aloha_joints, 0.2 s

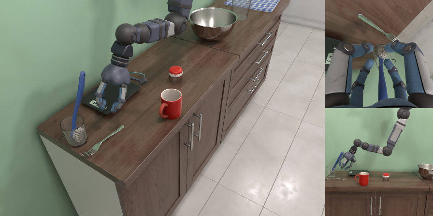R joints 6 14 96 -7 -80 9, 502 -42 115, 50 -4 -87, 85 -15 50, 37, tips 0 -27 146, 26 0 146, 0 27 146, -26 0 146. Torso joints 684. Base. Camera 981 545 735, -60 -45 -66, -57 82 -4
[0.109, 0.249, 1.681, -0.114, -1.405, 0.166, 0.25, 0.000, -0.027, 0.146, 0.026, 0.000, 0.146, 0.000, 0.027, 0.146, -0.026, 0.000, 0.146, 0.684, 0.000, 0.000, 0.000]

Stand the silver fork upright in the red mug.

[0.147, 0.348, 1.552, -0.401, -1.488, 0.185, 0.25, 0.000, -0.027, 0.146, 0.027, 0.000, 0.146, 0.000, 0.027, 0.146, -0.027, 0.000, 0.146, 0.683, 0.000, 0.000, 0.000]
